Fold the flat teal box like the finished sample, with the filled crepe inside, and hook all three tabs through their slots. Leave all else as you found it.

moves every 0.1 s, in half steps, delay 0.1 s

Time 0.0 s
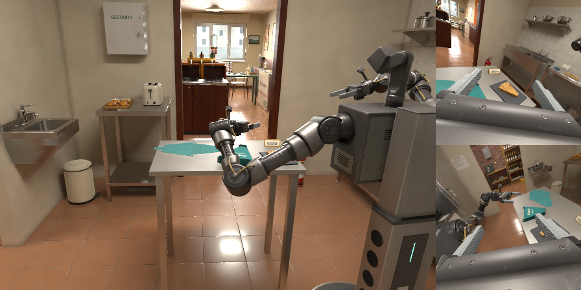C519 R638556597404529499502510599110e751544637 L542594611559507580580492441110e524622505

hold
R500498500 L500496500
R500490500e500490500 L500490500e500490500
R500478500e500478500 L500478500e500478500
R502466499e500466500 L502466499e502466499
R502456499e500458500 L502456499e500458500
R502446499e501450498 L502448499e498452501
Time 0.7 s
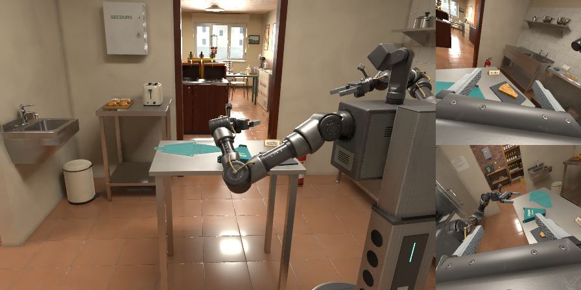C519 R638551597404529499502510600110e751538637 L542589611559507580580492441110e524615505

R500446500e501448498 L500446500e496450501
R500452500e501452498 L500450500e498454501
R500456500e500456500 L500454500e500456500
R500456500e500456500 L500456500e500456500
R500458500e500458500 L500458500e502458499
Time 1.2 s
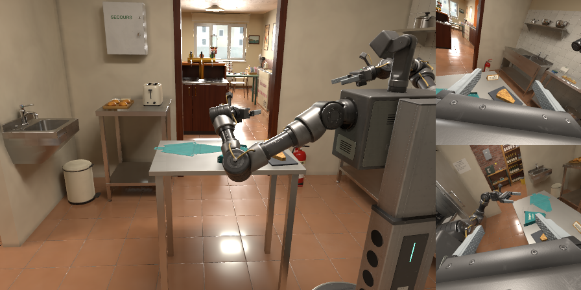C519 R638540597404529499502510600110e751528637 L542577611559507580580492441110e523606505

R500456500e500456500 L500456500e500456500
R502454499e500456500 L500454500e500456500
R502456499e500456500 L500456500e500456500
R500456500e500456500 L500456500e500456500
R500458500e500458500 L500458500e502458499
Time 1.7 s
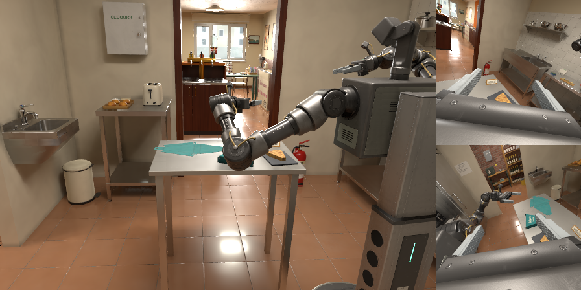C519 R638527597404529499502510600110e751515637 L542565611559507580580492441110e523592505

R500456500e500458500 L500456500e500458500
R500458500e500460500 L502458499e502460499
R500458500e500458500 L502458499e500458500
R502460499e500460500 L500460500e502458499
R502458499e500456500 L500458500e500456500
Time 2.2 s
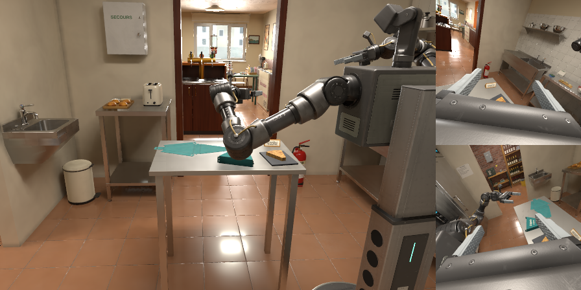C519 R638518597404529499502510600110e751506637 L543555611559507580580492441110e523584505

R500456500e500456500 L500456500e500456500
R500456500e500456500 L502456499e500456500
R500456500e500458500 L500456500e500456500
R500462500e499460502 L500462500e502460499
R500470500e497466505 L500472500e505464496
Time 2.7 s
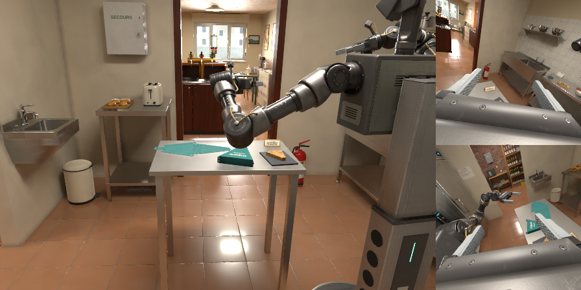C519 R638507597404529499502510600110e751495637 L542544611559507580580492441110e523573505

R502484499 L500482500
R502494499
hold
hold
hold
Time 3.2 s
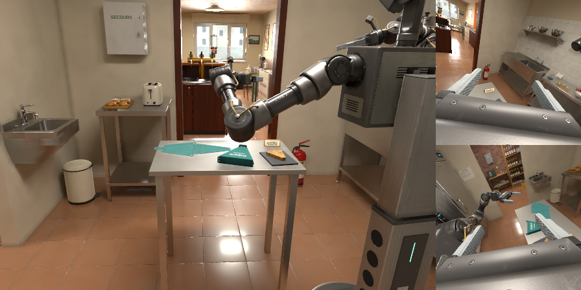C519 R638503597404529499502510600110e751491637 L542540611559507580580492441110e524568505

hold
B500500504
L502500499 B500500511
B500500521
R498500499 L499500496 B500500531
B500500541
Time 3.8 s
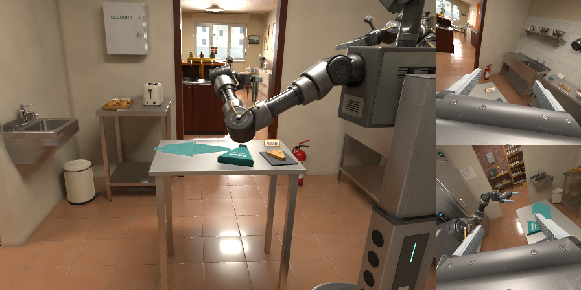C519 R636503596404529497499510600110e748491639 L540540607557507582582492443110e524568501

L497500497 B500500550
B500500558
R499498498 L499500498 B500500566
L499498498 B500500571
B500500576
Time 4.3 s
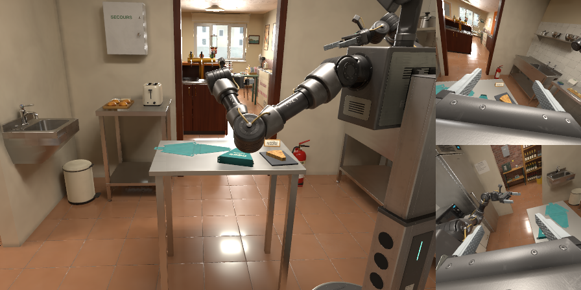C519 R623503588407529479481510598110e725491651 L526540581541507591591492459110e530568474

R499500498 B500500581
B500500584
L501500498 B500500587
B500500587
B500500587
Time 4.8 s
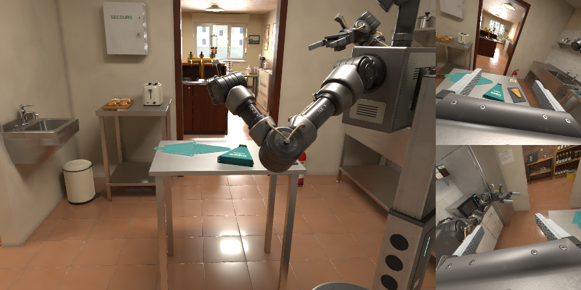C519 R605503571416529454455510589110e685491661 L515540537514507599599492487110e549568436

B500500584
B500500583
L501498502 B500500579
B500500573
B500500568
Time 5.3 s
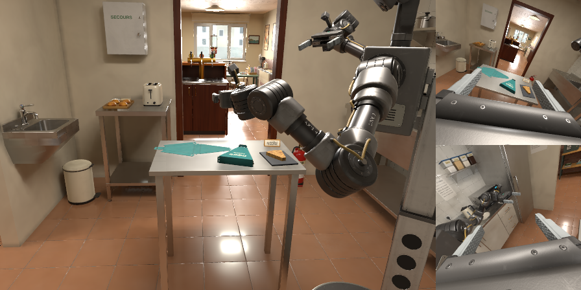C519 R593503549434529431430510571110e644491658 L517540490484507599598492516110e579568403

B500500562
B500500553
L501500504 B500500544
B500500535
B500500526
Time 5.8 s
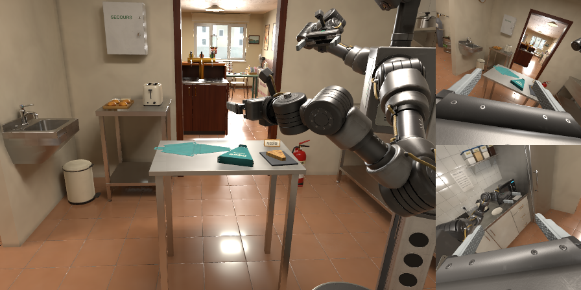C519 R589503531450529418417510554110e612491648 L527540457463507593592492537110e609568385

R499500504 L499498504 B500500517
R501500504 B501500507
B504500508
B511500516
B519501529
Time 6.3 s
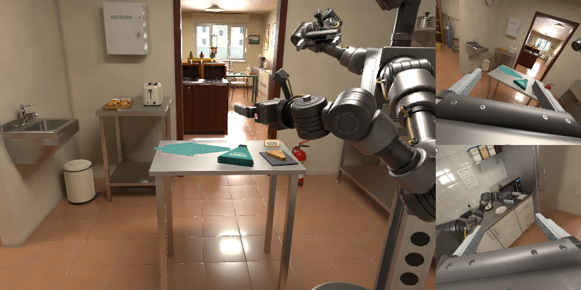C519 R588503527455529416414510550110e605491646 L530540450458507591590492542110e613568383

B527501541
R489502497 L493504496 B533501551
B539502559
B545503570
R499500498 L499500498 B549503575
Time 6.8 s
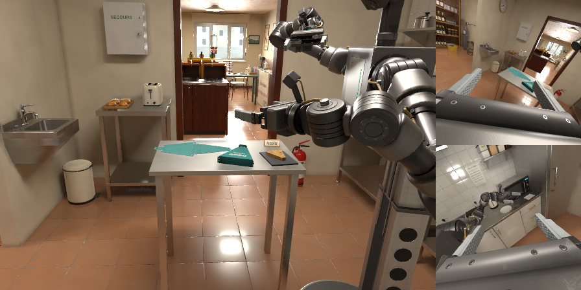C519 R574503518467529410408510537110e576491638 L528540433446507584583492555110e620568379

B552504578
L499502496 B553504581
B554504583
B554504581
B553504580
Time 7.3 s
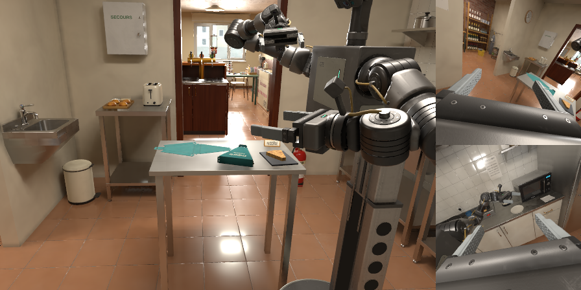C519 R552503495494529404401510510110e521491611 L532540401424507565565492576110e636568375

B550504577
B545503569
B540503561
L503498503 B534502552
B527502541
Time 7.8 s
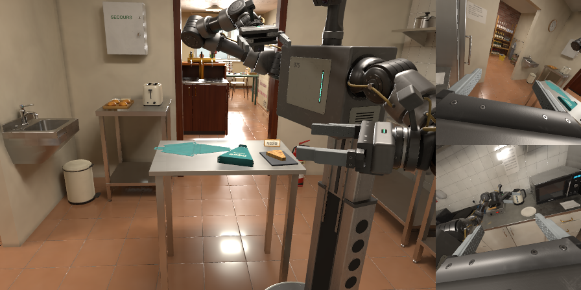C519 R538503469519529406402510483110e478491573 L544540373410507543543492590110e651568375

B521501530
L501498504 B513501519
hold
R502498506 L499498504 B502501499
B504501491
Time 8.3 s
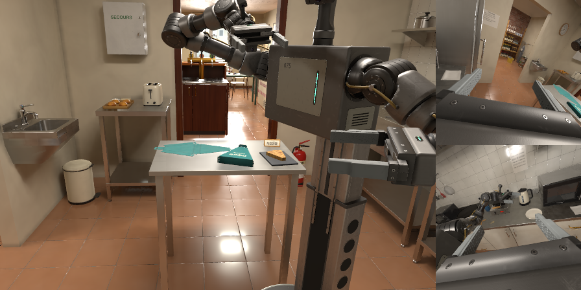C519 R535503459528529408404510474110e465491556 L549541363406507535534491594110e656568376

B508501484
B512501475
L491502498 B515500467
R492502500 B518500459
B520500452
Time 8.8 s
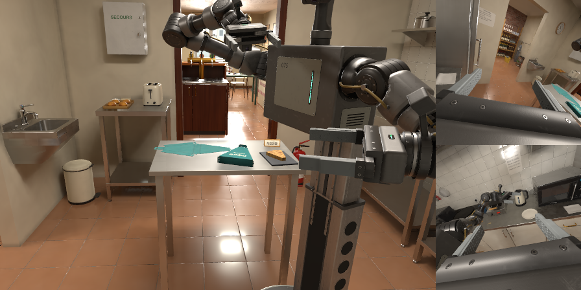C519 R528503461522529407403510480110e464491563 L537540365409507540539492592110e643568371

L499498504 B523500446
B526499439
L496500501 B529499433
B531498427
B533498421
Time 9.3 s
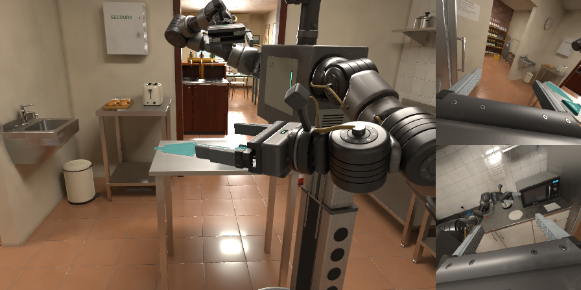C519 R509502470505529404400510498110e463491582 L500540374417507556555492583110e606568361

B535497416
R500500506 L499498504 B537497414
L499498504 B539497411
B540496409
B541496407
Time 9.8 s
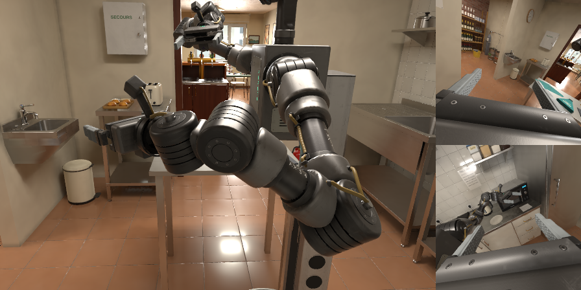C519 R484503490479529407404510525110e470491610 L449540400435507576576492565110e547568358

B541496408
L503498503 B542496407
B541495407
B542495407
B541495410
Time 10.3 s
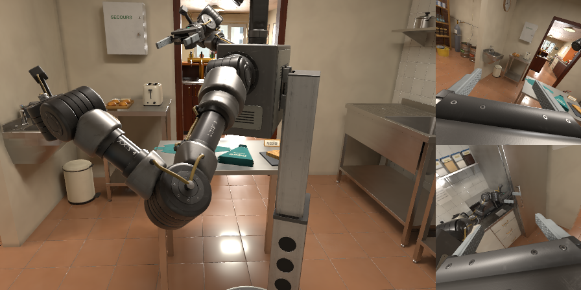C519 R462503521450529418417510554110e488491639 L400540448463507593592492537110e480568376

B540496415
B540496416
B539496418
B537496421
B535496426
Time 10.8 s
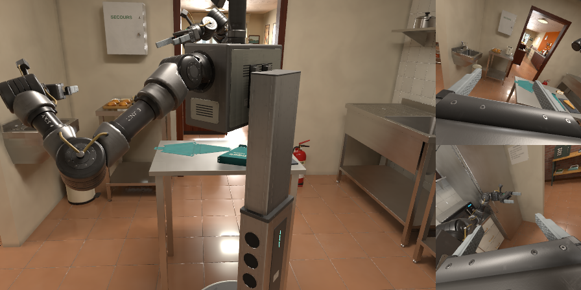C519 R452503557427529438438510577110e513491661 L370540506494507600599492507110e424568413

L504498499 B533497431
B531497435
B529497439
B527497443
B524498451
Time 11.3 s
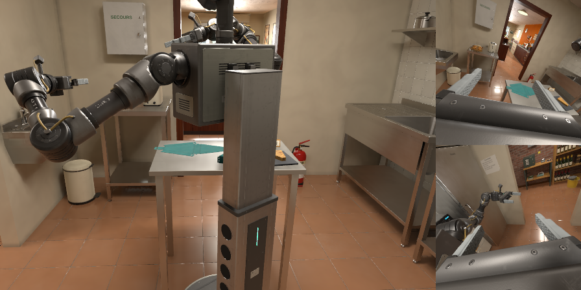C519 R452503590413529460461510592110e541491673 L360540563521507597597492479110e384568462

L501498498 B521498456
B517498464
R500498494 B515498468
B512498474
L501500496 B509498482
